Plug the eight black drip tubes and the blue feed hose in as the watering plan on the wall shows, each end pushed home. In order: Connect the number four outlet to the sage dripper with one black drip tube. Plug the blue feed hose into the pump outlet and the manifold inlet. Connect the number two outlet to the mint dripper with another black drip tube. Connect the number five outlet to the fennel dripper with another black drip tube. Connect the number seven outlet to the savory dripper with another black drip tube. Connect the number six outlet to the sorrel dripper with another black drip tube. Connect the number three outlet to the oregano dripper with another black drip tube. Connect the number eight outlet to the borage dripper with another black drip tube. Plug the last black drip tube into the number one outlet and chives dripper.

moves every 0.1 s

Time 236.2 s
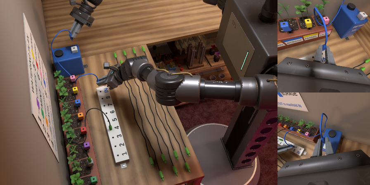C553 R413745518448563442425500566011e512696568 L448775471424562519525500597012e524702405

R500518499 L502520502
R501510500 L501511500
R501503499
L501501500
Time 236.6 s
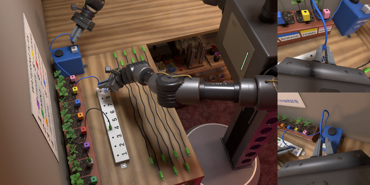C553 R413750518448562441425500566011e512699568 L448780472424562519525500597012e525706407

hold
R500500500
L500500499
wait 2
R500507500 L500507500501500500500e502510496
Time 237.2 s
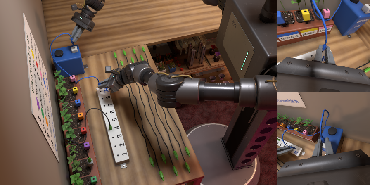C553 R413750518448562441425500566011e512699568 L448780472424562519525500597012e525706407

R500514501499500500500 L500514500e504519495
R500516501 L500515499e504517497
R500512500 L500511500e503510500
R500510499 L500511500e503508502
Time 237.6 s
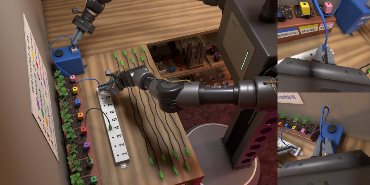C553 R413755518448561441425501566011e512702567 L448786471424562520525500597012e526712406

R501511499 L500512501e504508503
R500508500 L500508500e502505503
R500507500 Le501502502
hold
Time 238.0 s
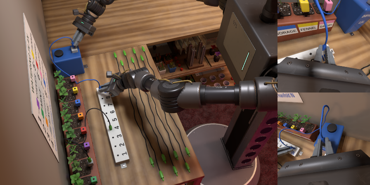C553 R413757518447560441425500566011e512704567 L448787472423560520525499597012e527714407

hold
hold
L500505499500500499500
R500508499501499498500 L500509499500500498500
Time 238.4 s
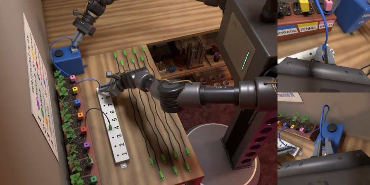C553 R413758518447561440425500566011e512704567 L448788472423560520525499597012e527714407

R500516499502499497500 L499516499499500497500
R500523499503500496500 L499522499498500495500
R500527500503500495500 L500524499498500495500e507516508
R499529500503500494500 L500527499498501494500e506516506
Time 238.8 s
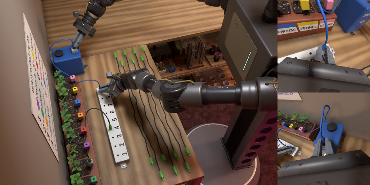C553 R413759518447561442426499567011e511705564 L448789472423560520524499597012e528717408

R499527500503499494500 L499527499e505513506
L499525499
R499528500
R500520500502499495500 L499517499
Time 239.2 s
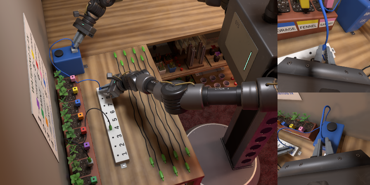C553 R413759518447561441425499566011e510705564 L448790472423560520525499597012e528719408

R500505500500499497500 L499504499498500497500
R500498500 L499497499499500498500
R500497500500500498500
L500496499
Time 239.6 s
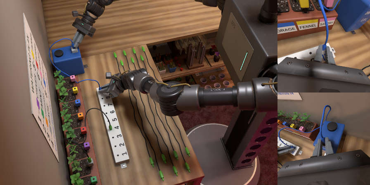C553 R413759518449562440424501566011e511704566 L448790472424562520525499597012e527717406

hold
L500496499
R500497499500500501510 L500496499500500501510
R500497499500500501508 L500496499500500502508
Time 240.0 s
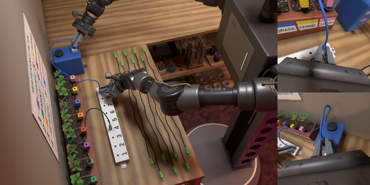C553 R413759518449562440425501566011e511704566 L448790472424562520525499597014e528717406

hold
hold
R502500502 L503500499500500499500
R512492510503499499500 L514490493498501498500
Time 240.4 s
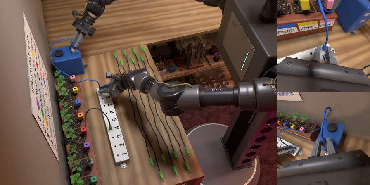C553 R413758518448561440425501566019e512704566 L448789471424562520525499597020e527717405

R522483516507497498500 L525477486496503496500e490478470
R526481515511494498500 L530473481493505493500e490473471
R525488510514492496500 L528476478490507490500e492472480
R522496507516492495500 L525482476488508488500e494474485
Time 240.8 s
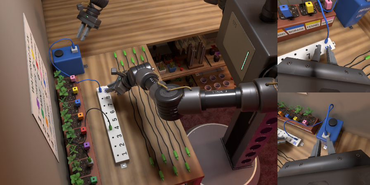C553 R422752524454571446420494560019e515696574 L459779465431570519531505595020e524707394

R520500507517492495500 L522484473487508487500e495473487
R520502506517492496500 L523485471487508487500e496473487
R522502505517491496500 L525485468487508487500e497474486
R523503504517491495500 L526486466487509487500e498474486
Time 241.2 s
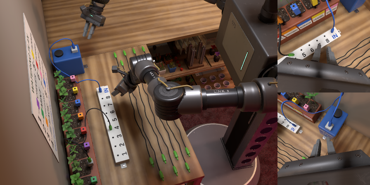C553 R429753526462583458414486550019e515689574 L467774456444582514542513590020e522696388

R523505503517492495500e496483495 L525488464487508487500
R522509503517492496500e497487495 L524491463487508487500
R521510503517492496500 L523493462487508487500e500477490
R521513503517491495500 L524497461487509487500e502471490
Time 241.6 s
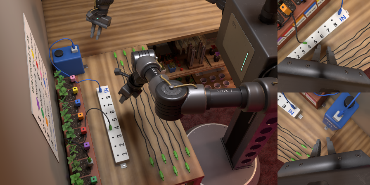C553 R439755528471592476408480535019e513684571 L478769442461592505556519581020e523687382

R520512501516492495500 L523497460487508487500e502468495
R521516502516492495500 L524501458487508487500e503473495
R520515501516492496500 L522501459487508487500e503476497
R520519503517492496500e491495484 L522506460487508487500e503481499
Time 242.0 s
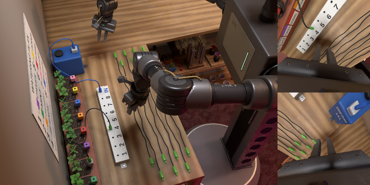C553 R448762530479598497404479517019e511682567 L489769424480597490570521568020e524675380

R518518502517491496500e489490479 L520507461487508487500e502484505
R516519503517492496500e488492476 L520510461487508487500e501491505
R516520502516492495500e487498475 L519511463488508488500e500499504
R515521502517492495500e487501472 L518513465488509488500
